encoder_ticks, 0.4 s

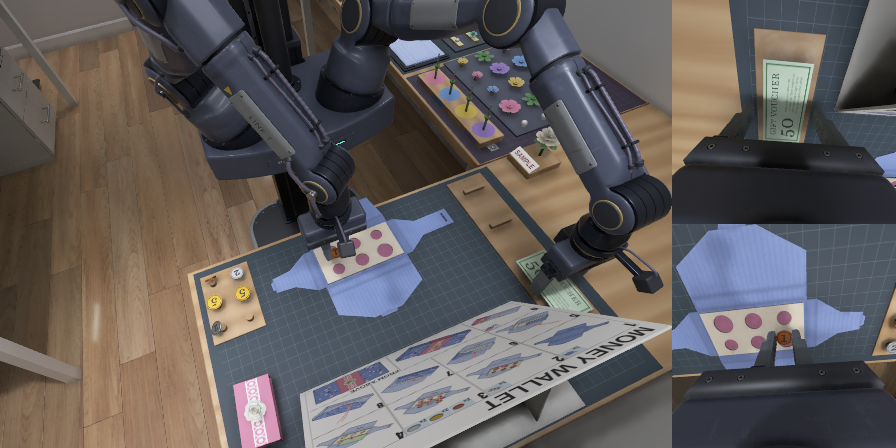R joints -27 49 -7 104 -23 38 41, 435 -50 52, 0 -1 -100, 0 -100 1, 22. L joints 8 65 -3 47 -19 65 -3, 649 302 39, 0 0 -100, -2 -100 0, 85. Torso joints 524. Base. Camera 799 -152 694, -54 16 -82, 38 92 -7
1746,2602,1967,3228,1788,2476,2515,22,2144,2788,2016,2586,1833,2793,2015,85,524,0,0,2048

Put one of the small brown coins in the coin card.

1627,2685,1985,3168,1822,2488,2624,18,2144,2788,2016,2585,1833,2793,2015,85,524,0,0,2048
